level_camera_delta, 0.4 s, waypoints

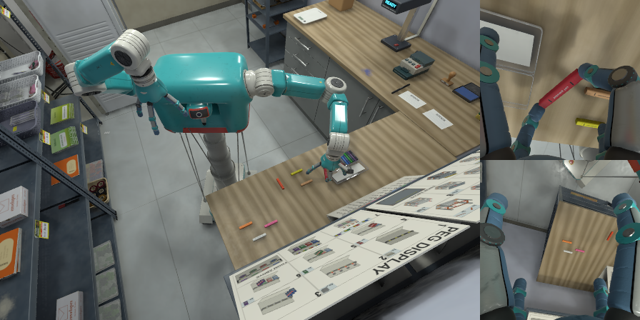R -286 525 542, 0 100 0, 100 0 -7, 126, tips 0 -73 123, 72 0 123, 0 72 123, -72 0 123. L 307 968 559, -1 100 -6, -8 -6 -100, 56, tips 0 34 123, 79 0 120, 0 -35 123, -80 0 119. Base. Camera 1027, -7 83 56, 100 8 0

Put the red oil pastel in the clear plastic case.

R500500500500500500500 L571510575499449500485t500494498i500500500m500509498r501500500 B500500499
